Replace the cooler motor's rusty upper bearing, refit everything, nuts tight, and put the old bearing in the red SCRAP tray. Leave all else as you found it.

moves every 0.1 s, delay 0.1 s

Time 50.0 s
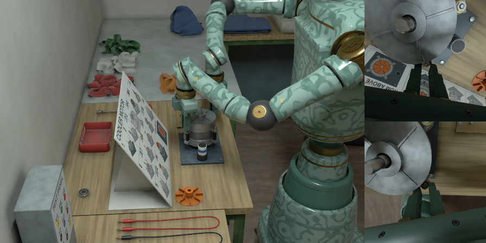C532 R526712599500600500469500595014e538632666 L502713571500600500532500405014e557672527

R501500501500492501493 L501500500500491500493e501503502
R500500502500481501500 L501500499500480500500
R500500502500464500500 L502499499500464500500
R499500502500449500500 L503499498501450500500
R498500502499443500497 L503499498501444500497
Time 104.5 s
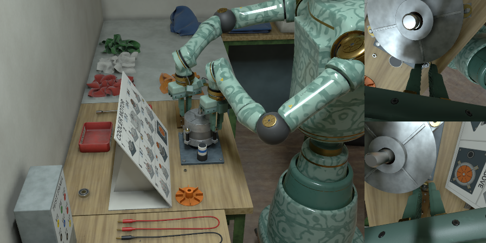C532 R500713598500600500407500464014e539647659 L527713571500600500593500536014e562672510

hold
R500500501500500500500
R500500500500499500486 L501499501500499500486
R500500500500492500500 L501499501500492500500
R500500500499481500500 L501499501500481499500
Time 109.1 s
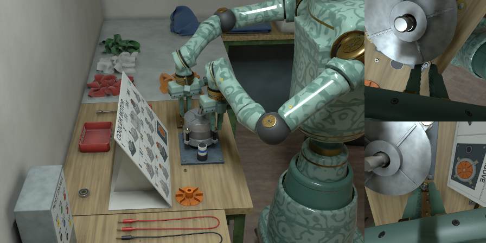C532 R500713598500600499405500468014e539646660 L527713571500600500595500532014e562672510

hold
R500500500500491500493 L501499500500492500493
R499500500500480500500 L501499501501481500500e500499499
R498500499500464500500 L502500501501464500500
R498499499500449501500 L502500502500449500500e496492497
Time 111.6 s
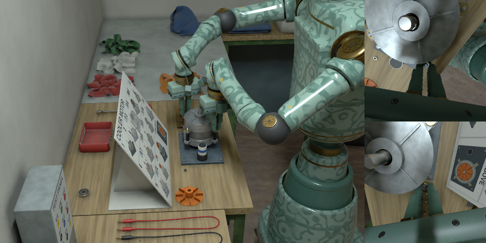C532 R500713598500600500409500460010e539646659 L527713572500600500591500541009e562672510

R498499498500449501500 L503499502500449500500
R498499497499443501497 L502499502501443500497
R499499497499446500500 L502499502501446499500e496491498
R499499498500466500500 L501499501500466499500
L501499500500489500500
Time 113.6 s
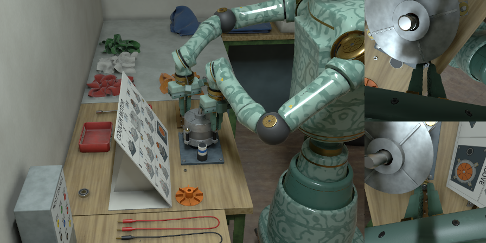C532 R500713598500600500409500459009e539646659 L527713572499600500591501541009e562672510

R498500498500449501500 L502500502500449499500e495491497
R498500497499443501497 L502500503501443499497
R499500497499446500500 L502500503501446500500
R499500498500466500500 L501500502501466500500
Le501501500
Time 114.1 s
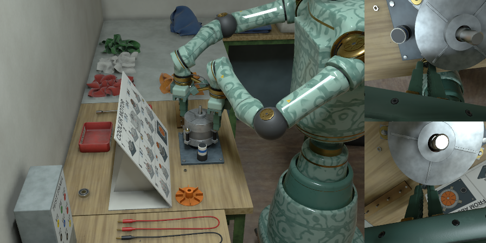C532 R499713597501600500476501403009e539651657 L528713573499600500524501597009e560667509

L500500500500498500500
R500500500 L500500500500500500500
hold
R500500500500501500505 L500500500500502500505
R500500500500508500500 L500500499500509500500
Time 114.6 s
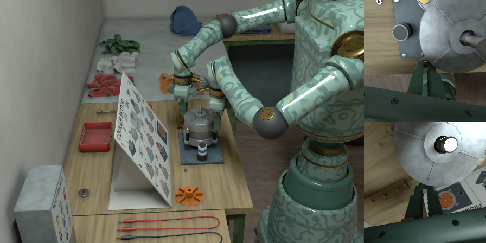C532 R499713597500600501480501402011e540651657 L528713573500600500520500598009e560667509

R501500501500519500500 L500500499500519500500
R502499502500536500500e498492504 L500500499500535500500e504508502
R502499502500550500500 L499499498499550500500
R502499502501556500500 L498499498499557501500e505511504
R503500502501554500500 L498500498500555501500
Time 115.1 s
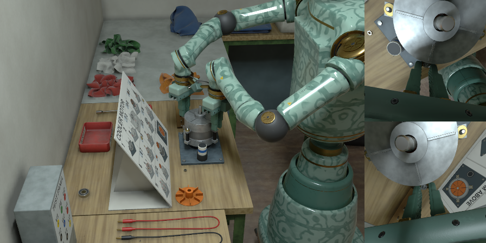C532 R500713598500600500426500432014e539648658 L528713572500600500574500567014e561669509

R502499501500534500500 L499500499500534500500
R501499501500512500500
hold
L500499500500500501500
hold
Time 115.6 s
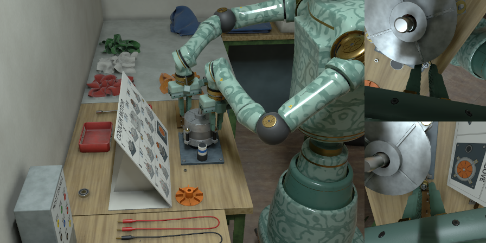C532 R500713598500600500405500468014e539646659 L527713572500600500595500532014e562672510

hold
R501500500500491500493 L502500501500491500493
R500500499499480500500 L502500501500480499500
R499500498499464500500 L502500501500464499500e497495498
R498499498500450500500 L503500502500450500500
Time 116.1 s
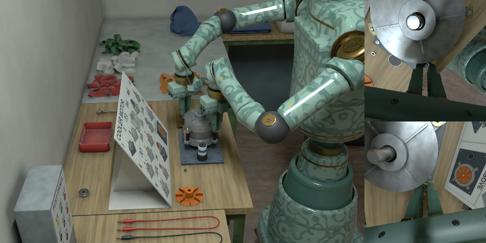C532 R500713598500600500414500448009e539647659 L528713572500600500585500552009e562671510

R499499497500443500497 L503500502501444500497e496491497
R499499497499445501500 L502500502501446500500
R500499498499466501500 L502500502500466500500
L501500500500488500500
R500500500500498500500 L501500500
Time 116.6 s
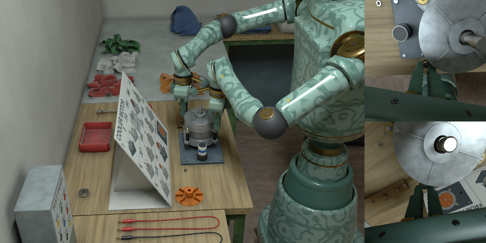C532 R499713597500600500480500402009e540651657 L528713573499600499520501598009e560667509

R500500500500500500500
hold
R500500500500502500505 L501500500500502499505
R500500500500509500500 L501500499500509499500
R501499501500519500500 L500500499500519500500
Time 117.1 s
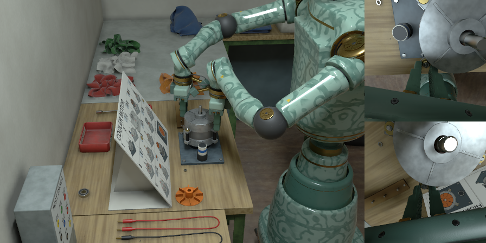C532 R499713597500600500478501403014e540651657 L528713573500600500522500598014e560667509

R502499502500535500500e498492504 L499499499500535500500e504509502
R503500502500550500500 L499499498499550500500
R503499502500557499500 L498499498499557501500e506511504
R503499502501554499500 L498499498500555501500
R502499501501533500500 L499500499500534500500
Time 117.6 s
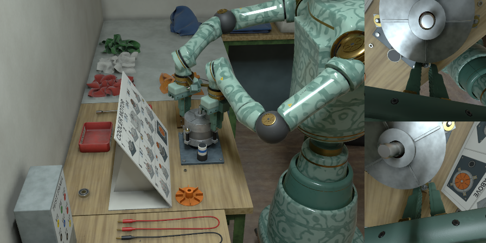C532 R500713598500600500413500450014e539647659 L527713572500600500587500550014e562671510

R501500500500512500500
hold
hold
R500499500500491500493 L501499500500492501493
R499499500500480500500 L502499500500481501500
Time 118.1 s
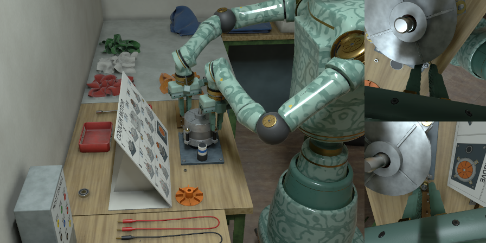C532 R500713598500600500406500467012e539646659 L527713572500600500594500534014e562672510

R499499499500464500500 L502499501500464500500e497495498
R498499499499449501500 L503499502500449499500
R498499498499443501497 L503499502501443499497
R498499498499446501500 L502499502501446500500e496492497
R499499498500466501500 L502499501500466500500
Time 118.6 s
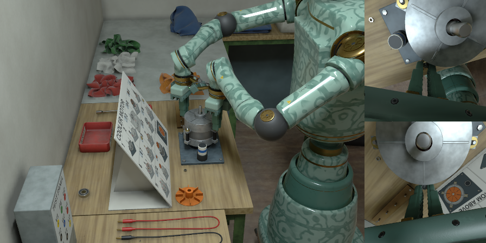C532 R500713597500600500462500408009e539650658 L528713573500600500539500592009e560668509

L501499500500488500500
hold
R500499500500500500500
hold
hold
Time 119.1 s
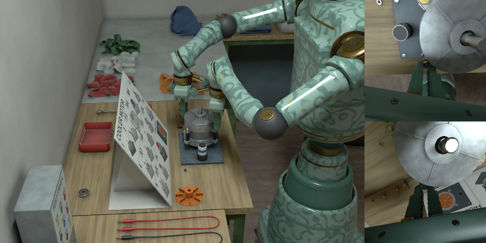C532 R500713597501600500481501402009e540651657 L528713573499600500519500598009e560667509

R500499501500509501505 L501499499500509500505
R500499501500521501500 L501499499500520500500
R502499501500537500500e498492502 L500499498499537500500
R503500502500551499500 L499500498499551500500
R502500503500557499500 L498500498499557500500e506512505
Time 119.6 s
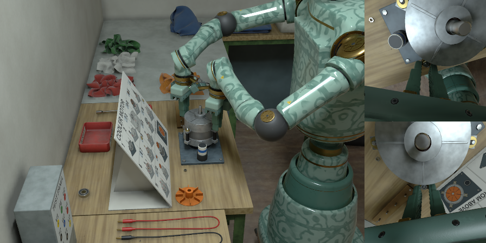C532 R500713598500600500443500418014e539649658 L528713572500600500557500582014e560668509

R503500502501554499500 L498500498499554500500
R503499501501533500500 L499499499500534501500
R501499500500512500500 L500499500500512501500
hold
hold
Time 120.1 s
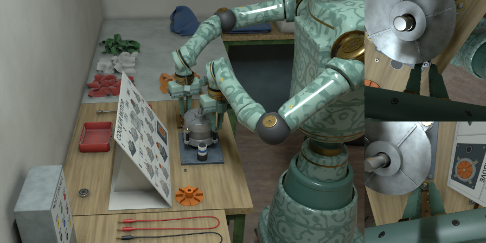C532 R500713598500600500405500468014e539646659 L527713571500600500595501532014e562672510

R501500500500491500493 L501500500500491500493
R500499500500480500500 L501500500500480499500
R499499499500463501500 L502500501500464499500e497495498
R498499498500449501500 L503500502501449500500
R498499497499443500497 L502500502501443500497
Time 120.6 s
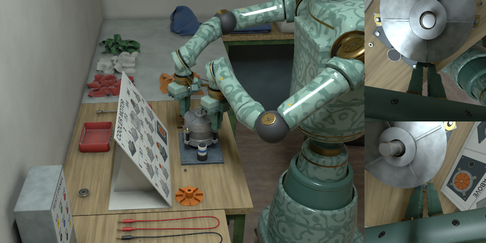C532 R500713598500600500427500432009e539648659 L528713572500600500574500568009e561670510

R499499497499446500500e501505497 L502500502500446500500e496491499
R500499498499466501500 L501500501500467500500
L501500500500489500500
hold
hold
